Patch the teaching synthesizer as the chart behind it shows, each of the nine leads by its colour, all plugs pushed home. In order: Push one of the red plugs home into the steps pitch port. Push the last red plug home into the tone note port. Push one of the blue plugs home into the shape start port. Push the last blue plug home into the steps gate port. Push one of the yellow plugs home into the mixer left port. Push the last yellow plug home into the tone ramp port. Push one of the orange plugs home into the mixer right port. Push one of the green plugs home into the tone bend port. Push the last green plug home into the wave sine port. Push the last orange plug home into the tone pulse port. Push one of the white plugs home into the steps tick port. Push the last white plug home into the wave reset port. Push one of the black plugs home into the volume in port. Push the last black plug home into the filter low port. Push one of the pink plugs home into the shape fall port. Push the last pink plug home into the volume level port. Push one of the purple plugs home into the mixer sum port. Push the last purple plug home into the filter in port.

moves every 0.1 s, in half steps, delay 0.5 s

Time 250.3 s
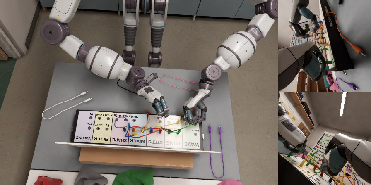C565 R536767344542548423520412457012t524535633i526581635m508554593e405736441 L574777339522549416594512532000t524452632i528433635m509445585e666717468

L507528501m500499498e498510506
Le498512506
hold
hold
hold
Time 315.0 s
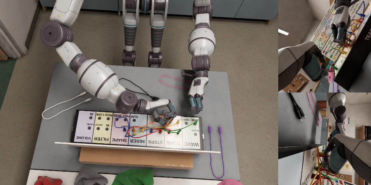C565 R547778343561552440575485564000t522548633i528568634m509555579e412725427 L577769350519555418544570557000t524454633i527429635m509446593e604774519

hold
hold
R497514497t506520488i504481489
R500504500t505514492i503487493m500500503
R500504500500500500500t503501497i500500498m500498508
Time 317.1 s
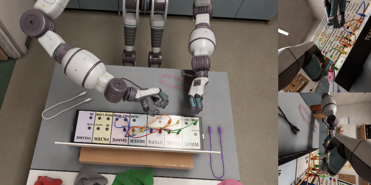C565 R531766353557562446576486564007t525539633i526578635m509554593e393707429 L576769350519555418544570557000t524454633i527429635m509446593e604775519

R431514530525518520500
R430516531527520518500
R430516531528520517500
R428518530529518515500
R431518530529518515500
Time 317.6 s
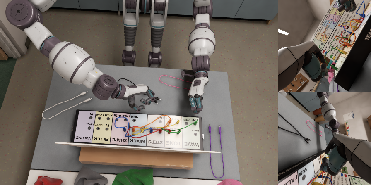C565 R513770359541580456582488556007t525539633i526578635m509554593e384693430 L577769350519554418544570557000t524454633i527429635m509446593e604774519

R431516530528520514500
R428518530529520512500
R427518529530520511500
R428518527532520509500
R430518529530520508500
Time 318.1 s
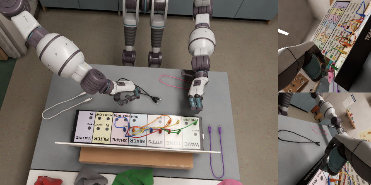C565 R495775368523593471591490540007t525539633i526578635m509554593e377684434 L577769350519555418544570557000t524454633i527429635m509446593e604774519

R427518529530520508500
R427520529532522506500e480492523
R427520529531522504500e483494522
R428520527531520504500
R429518526530520502500
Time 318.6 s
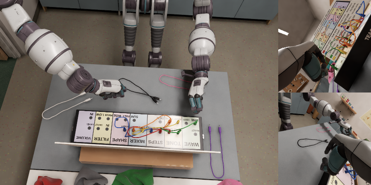C565 R473780377509600496598492517007t525539633i526578635m509554593e370679441 L576769350519555418544570557000t524454633i527429635m509446593e604774519

R436520524527520500500
R444516518523520499500
R453512512520522499500
R458512508517524499500
R462512504514526499500
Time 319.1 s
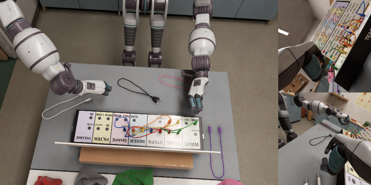C565 R453784385506597522600494496007t525539633i526578635m509554593e365678448 L577768350519554418544570557000t524454633i527429635m509446593e604774519

R463510500513528498500
R466508497511532496500
R467508495511534496500
R468510494511536496500
R471508493510536495500
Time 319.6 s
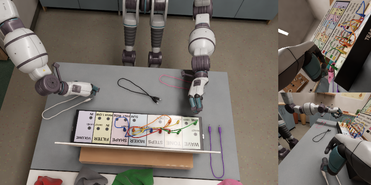C565 R440788390514591538597496474007t525539633i526578635m509554593e361680455 L577769350519555419544570557000t524454633i527429635m509446593e604774519

R470508492508538494500
R470508495508538494500
R468508494505538494500
R470508495505536494500
R471508496507534492500
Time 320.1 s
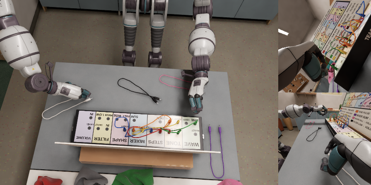C565 R433790389528586542586497449007t525539633i526578635m509554593e358681461 L576769350519555419544570557000t524454633i527429635m509446593e604774519

R474506496505530494500
R481506497502522494500
R491504498501514496500
hold
hold
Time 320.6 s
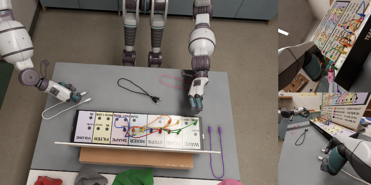C565 R425792386547581535561498421007t525539633i526578635m509554593e353682472 L576769350519555418544570557000t524454633i527429635m509446593e604774519

R500500500
hold
Rt500498500i500502500
R506504505t500496500i500503500
R516510509500502500500
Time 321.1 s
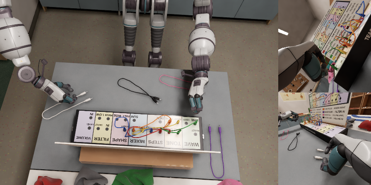C565 R422793385555578529549498413007t525539633i526578635m509554593e352683476 L576769350519555419544570557000t524454633i527429635m509446593e604774519

R529522515
R538528520499502502500
R535528520
R526522515
R518522510
R512520505
R506518502
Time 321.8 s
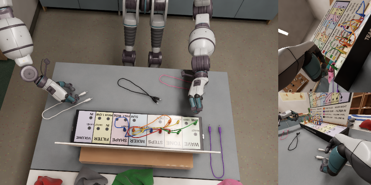C565 R425795387555578529548498413012t524535633i526581635m509554593e352684476 L576769350519555419544570557000t524454633i527429635m509446593e604774519

R502516501
hold
Rt497500501i499501500
Rt497500502
hold
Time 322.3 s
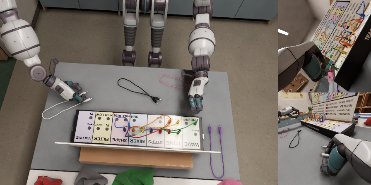C565 R432801391555579528548498412012t525535633i526581635m509554593e353687475 L576769350519555419544570557000t524454633i527429635m509446593e604774519

R502512501t496499502
Rt497502501i500497500
R502510501t498504501i501496501
R502508501500500500500
Ri501496501
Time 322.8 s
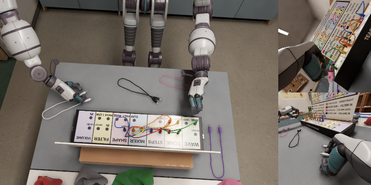C565 R432802391555579528548498412011t526536632i526581635m509554593e353687475 L577769350519555419544570557000t524454633i527429635m509446593e604774519

Ri500495500
Ri500495500
Rt497502501i500495500
Rt497503500i500495500
Rt498504500i501495500
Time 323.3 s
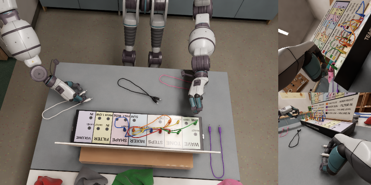C565 R432802391554579529548499412007t527539633i527577635m509554593e353687475 L577769350519555419544570557000t524454633i527429635m509446593e604774519

Rt498500500i500499500
Rt498503499i500497498m500500498
Rt498506498i501495497m500499496
R500506500i501494497
R500500500m500500496
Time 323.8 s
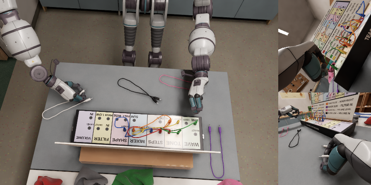C565 R432802391554579528548499412002t526540633i527571635m509554593e353687475 L577769350519555418544570557000t524454633i527429635m509446593e604774519

R500496500t498506498m500500496
R500490500i501495498m500500496
R500484500t500504499i501497499m500500496
R502482501t500502500i500498500m500500496
R502474501m500501497
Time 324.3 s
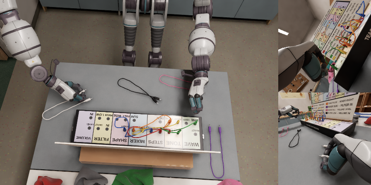C565 R432802391554579528548499412000t526542632i528568634m509553589e353687475 L577769350519555419544570557000t524454633i527429635m509446593e604775519

R499460502t500503499
R498454499t500504499i501497499m500501500e491468511
R500462500e492472506
R502476501i501496498
Rm500500501
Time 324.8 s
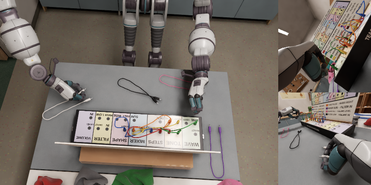C565 R432799391555579528548498412000t525542633i528568635m509554583e352685476 L576769350519555418544570557000t524454633i527429635m509446593e604774519

hold
hold
hold
hold
R504488498499498502500t500504498
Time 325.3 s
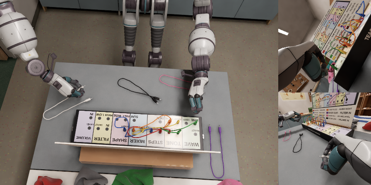C565 R432790391554579528548498412000t525543634i528568636m509555582e350679478 L577769350519555419544569557000t524454633i527429635m509446593e604775519

R510474495497496503500i500495497m500501498
R518452492496492507500t500505498m500501497
R526432488494490510500i501495497
R534410485492486512500i501494497m500500498
R540400485491484513500t501507497i502493496
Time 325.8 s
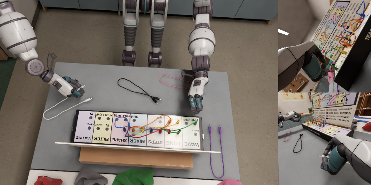C565 R432789391554579528548498412000t525542634i528568636m509555583e350679478 L576769350519555419544570557000t524454633i527429635m509446593e604775519

R539402483491484513500i502492496
R537414485491484513500t501509496i502491495
R537430485491484513500i501490494
R537440485489484512500t500510495e508464475
R539450483489484512500
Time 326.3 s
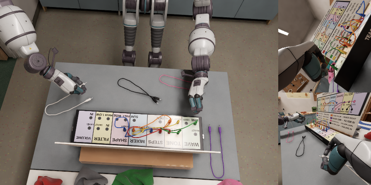C565 R437775389547584528555497416000t525543634i527568636m509556580e349671478 L576769350519554418544570557000t524454633i527429635m509446593e604775519

R539456483488482514500t501508496i502491495
R543468484488482514500t500505498i501494497m500500499
R544472483487482512500t500504498i501495497
R546480481484480512500
R548488481481478513500
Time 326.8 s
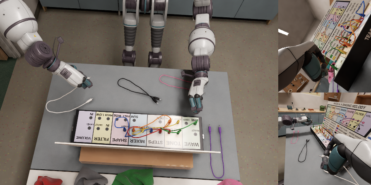C565 R446754385532591525566497425000t525543633i527568636m509556579e350661474 L576769350520555419544570557000t524454633i527429635m509446593e604775519

R555494479478478513500
R560498478477476514500
R562500478475474513500e536476441
R562500478474474512500
R561498479474474512500t500505498
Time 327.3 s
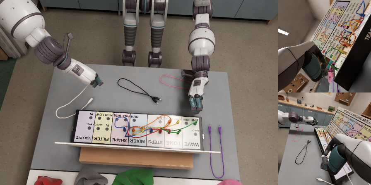C565 R458745379516597516580497440000t525542633i527568636m509556578e356653461 L576769350520555419544570557000t524454633i527429635m509446593e603774519

R560500481472474510500t500506497i501494496
R560500478471474509500t500505498i501494497
R557500478472474507500e534490455
R557500478472474505500i501495497e529504461
R557502478470474503500e521530470
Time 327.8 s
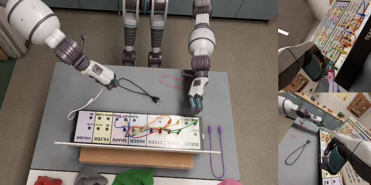C565 R474745373503600496592496460000t525542633i527568636m509556578e365648446 L577769350520555419544570557000t524454633i527429635m509446593e603774519

R557502478472474502500e517534475
R555502479470474500500t500506498i501493496
R555504479472474499500t500507497e517542478
R554502478470476498500t501508497i502492495
R555504477471476496500t500507497
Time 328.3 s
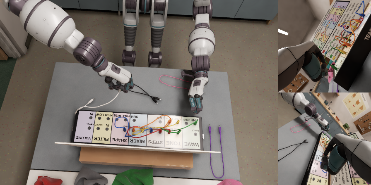C565 R489745366500596471599496485000t525543633i527568636m509556578e373649435 L577769350520555419544569557000t524454633i527429635m509446593e604775519

R555504477470474495500t501508497
R554508478471474493500t500509496i501491494e528518474
R552512477473474492500t501510496i502490494e531512471
R552518477473474492500i502490494e536506468
R551526475474476490500e543500463
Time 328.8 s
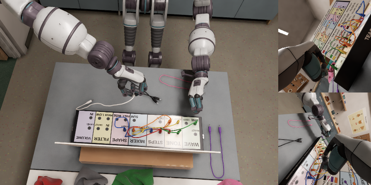C565 R505745359510585448599495509000t525543634i528568636m509556578e379658428 L577769350520555419544569557000t524454633i527429635m509446593e604775519

R550532477475476489500e550496461
R545540479477478487500e553504461
R543546482478478489500e549524466
R538554481482482490500t501508496
R532558485485486492500t501509496
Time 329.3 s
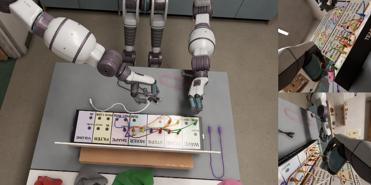C565 R518747353527570434595494532000t525543634i529568636m509556578e386661422 L576769350520555419544569557000t524454633i527429635m509446593e604775519

R525560487488490492500t500506497i501492495
R514566493492492493500t500505498i501493496
R507566495t500504498i501494496
R501556498i501495497
R500540500499500502500
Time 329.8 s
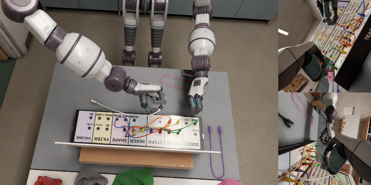C565 R532758347548551429585493552000t525543634i528568636m509556578e402666411 L577769350520555419544569557000t524454633i527429635m509446593e603775519

R500520500
hold
hold
hold
R498502499497500500500
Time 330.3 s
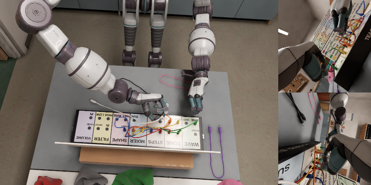C565 R536774345553546429582492557000t525543633i527568636m509556578e408676408 L577769350519555419544569557000t524454633i527429635m509446593e604775519

R498504499494500500500
R497508500489500501500
R498510499486500501500
R498514499489500501500i501494496
R500514500i501495497e494528510
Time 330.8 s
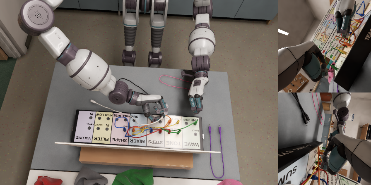C565 R536775345553546429582493557000t525543633i527568636m509556578e408678409 L577769350519555419544570557000t524454633i527429635m509446593e604775519

Rt500505498e496518507
hold
hold
hold
hold
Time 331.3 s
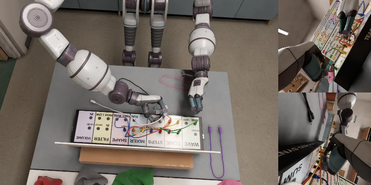C565 R535778345553539425582499557000t525543633i527568636m509556578e406685411 L576769350519555419544570557000t524454633i527429635m509446593e604775519

hold
hold
hold
hold
R498506499
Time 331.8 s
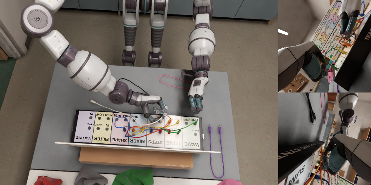C565 R535779345553539425582499557000t525543633i527568636m509556578e406686412 L577769350519555419544570557000t524454633i527429635m509446593e604774519

R498510499
R500514500
R500512500
R498512499t500506498i501494497
R497512500i501493497
Rt501507497i501492496
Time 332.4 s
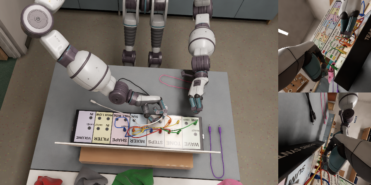C565 R535779345553539425582499557000t525543633i527568636m509556578e406686412 L576769350519555419544570557000t524454633i527429635m509446593e604775519

Rt502508496i502491495
Rt502510496i502490494
Ri502489494
hold
R500504500t502514494i503486492m500500501
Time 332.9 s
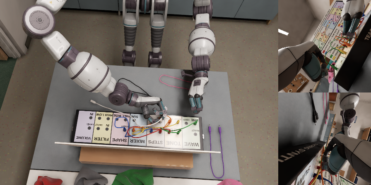C565 R535781345553539425582499557000t523543633i527568636m509556578e407687412 L577769350519555419544570557000t524454633i527429635m509446593e604774519

R498504499t502514493i503485491
R498506499
R498510499t503514493
hold
R496512499
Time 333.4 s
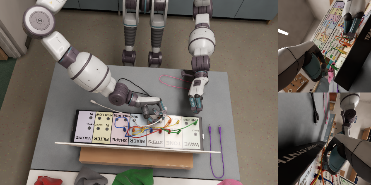C565 R535782345553539425582499557000t523544633i527568637m509556578e407687412 L577769350519555419544570557000t524454633i527429635m509446593e604774519

hold
hold
hold
R498506499t503513494i501485491
R500502500t503507496i500492494m500499505
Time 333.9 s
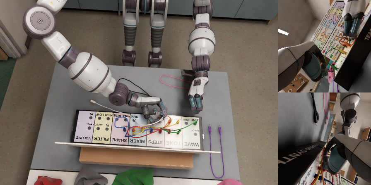C565 R535782345553539425582499557000t523544633i529569637m509556579e407688412 L577769350519555419544570557000t524454633i527429635m509446593e604774519

R500494497508500499500t502499499i498502497m500501509
R501486496518500497500t502496500i498507498m500499512
R504474493527498497500i498508499m500499509
R504474493528498498500t500497501m500499505
R504482493520498499500i499502501
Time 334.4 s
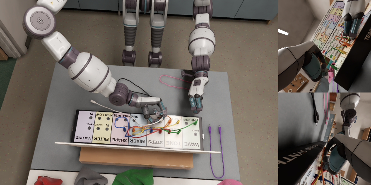C565 R535782345553539425582499557000t522544633i530568637m509555579e407688411 L577769350519555419544570557000t524454633i527429635m509446593e604774519

hold
Ri500499500
Rt500501500i500499500
hold
hold
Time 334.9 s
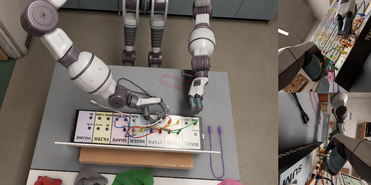C565 R536778344555552434581486557005t524540633i526577635m509554593e415673405 L577769350520555418544570557000t524454633i527429635m509446593e603774519

Rt500503500i500497500
Rt500505500i501495500
Ri501495500
Rt500499500i501495500
Ri500495500
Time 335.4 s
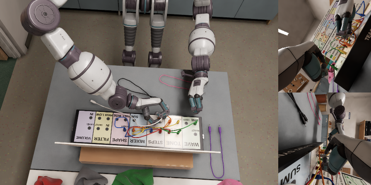C565 R536778344555552435581485557004t524541634i526576635m509554593e415672405 L576769350519555418544570557000t524454633i527429635m509446593e604775519

Rt500503498i500496498m500500499
Rt501511495i501492495m500500496
Rt502513495i502491495
Rm500500496
Rm500500496
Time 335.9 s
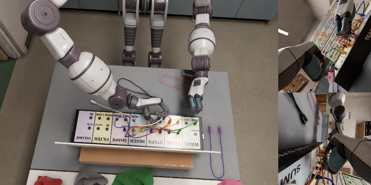C565 R536778344555552435581486557000t524543634i527570636m509554593e415672405 L576769350519555419544570557000t524454633i527429635m509446593e604774519

Rt503514493i502489494m500500496
R500502500t503516492i502487493m500500496
Rt503518490i503485491m500500496
R500504500t504520489i503483490m500500496
R498508499t505522488i504481489m500500496
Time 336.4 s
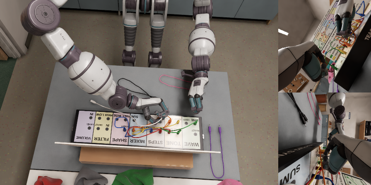C565 R536778344555552435581486557000t523545633i528568635m509554587e415672405 L576769350519555419544570557000t524454633i527429635m509446593e604774519

R497514497t505522487i504481488m500501497
R495522496
R495526496i504480488m500501499
R495528496
R495526496
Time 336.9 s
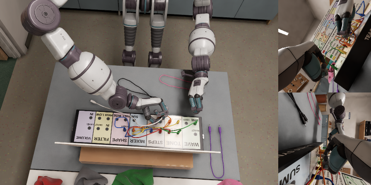C565 R536778344555552435581485557000t522547633i528567635m509554581e415672405 L577769350519555419544570557000t524454633i527429635m509446593e604774519

R494524495
hold
hold
hold
hold
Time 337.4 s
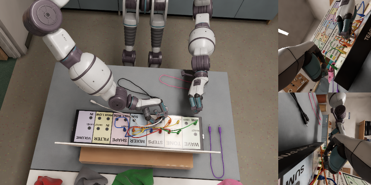C565 R536779343555552435581485557000t521547633i528568634m509556579e416674404 L576769351519555418544570557000t524454633i527429635m509446593e604774519

hold
hold
hold
hold
hold
hold
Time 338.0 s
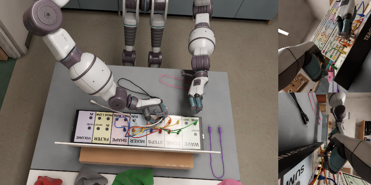C565 R536779343555552435581484557000t521547633i528568634m509556579e417674404 L576769351519555419544570557000t524454633i527429635m509446593e604774519

R497514497t506520488i504481489
R500504500t505513492i503488493m500499503
R500502500498500499500t503501498i500501499m500498509
R499504502t502493500i498509500m500501510
R493500508t501492501i495510501m500500508
